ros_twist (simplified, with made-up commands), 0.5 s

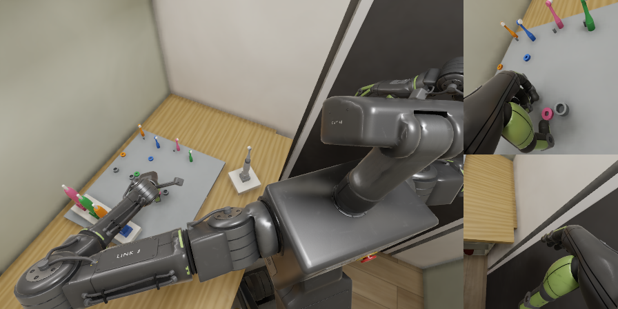R 284 -318 350, 1 0 -100, 96 29 0, 96, tips 15 -12 123, 21 106 124, 4 106 125, -13 107 122, -28 104 102. L 378 393 37, 0 0 -100, -100 -4 0, 21, tips 16 -22 107, 17 -72 107, 6 -44 74, -10 -40 66, -21 -39 59. Base. Camera -83 285 848, 54 -22 -81, -31 -95 5

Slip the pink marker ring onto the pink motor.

right_twist: {linear: {x: 0.000, y: 0.000, z: 0.000}, angular: {x: 0.00, y: 0.00, z: 0.00}}
right_gripper: {position: 0.096}
right_thumb: {thumb_x: 0.000, thumb_y: 0.000, thumb_z: 0.000}
right_index: {index_x: 0.000, index_y: 0.000, index_z: 0.000}
right_middle: {middle_x: 0.000, middle_y: 0.000, middle_z: 0.000}
right_ring: {ring_x: 0.000, ring_y: 0.000, ring_z: 0.000}
right_little: {little_x: 0.000, little_y: 0.000, little_z: 0.000}
left_twist: {linear: {x: 0.000, y: 0.002, z: -0.037}, angular: {x: -0.02, y: 0.00, z: 0.02}}
left_gripper: {position: 0.013}
left_thumb: {thumb_x: 0.002, thumb_y: -0.010, thumb_z: 0.000}
left_index: {index_x: 0.002, index_y: 0.010, index_z: 0.002}
left_middle: {middle_x: 0.000, middle_y: 0.000, middle_z: 0.000}
left_ring: {ring_x: 0.000, ring_y: 0.000, ring_z: 0.000}
left_little: {little_x: 0.000, little_y: 0.000, little_z: 0.000}
cmd_vel: {linear: {x: 0.000, y: 0.000}, angular: {z: 0.000}}
